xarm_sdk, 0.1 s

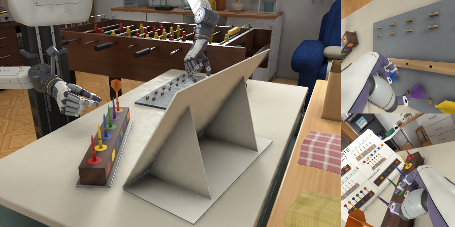R 446 -47 105, 62 73 -27, 76 -65 0, 7, tips 15 31 124, 15 63 126, 7 43 74, -10 40 66, -22 39 59. L 396 428 79, 41 19 -89, 33 88 34, 28, tips 15 -17 124, 16 -76 125, 6 -43 74, -10 -41 66, -21 -39 59. Base. Camera 1279 -425 448, -72 57 -40, 62 78 0
right.set_servo_cartesian([445.9, -47.1, 105.5, 179.7, -74.2, 50.1])
right.set_gripper_position(65)
right.move_thumb(15.5, 30.7, 124.3)
right.move_index(15.4, 63.0, 125.7)
right.move_middle(6.5, 43.0, 73.9)
right.move_ring(-10.2, 39.9, 65.7)
right.move_little(-21.7, 39.5, 59.4)
left.set_servo_cartesian([395.5, 428.2, 78.9, 159.3, 17.4, 153.2])
left.set_gripper_position(246)
left.move_thumb(15.2, -17.1, 124.0)
left.move_index(15.5, -76.5, 125.5)
left.move_middle(6.3, -43.3, 73.9)
left.move_ring(-10.0, -40.8, 66.1)
left.move_little(-21.2, -38.6, 59.2)
base.move(0.0, 0.0, 0.0)

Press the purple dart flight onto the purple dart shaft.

right.set_servo_cartesian([446.0, -47.1, 105.8, 179.7, -74.2, 50.1])
right.set_gripper_position(69)
right.move_thumb(15.5, 30.8, 124.3)
right.move_index(15.8, 62.7, 125.8)
right.move_middle(6.5, 43.1, 74.0)
right.move_ring(-10.2, 39.9, 65.5)
right.move_little(-21.5, 39.2, 59.5)
left.set_servo_cartesian([394.4, 441.1, 74.8, 158.1, 17.6, 155.3])
left.move_thumb(15.1, -16.7, 123.9)
left.move_index(15.4, -76.8, 125.0)
left.move_middle(6.3, -43.2, 73.9)
left.move_ring(-10.0, -40.8, 66.3)
left.move_little(-21.6, -38.8, 58.3)
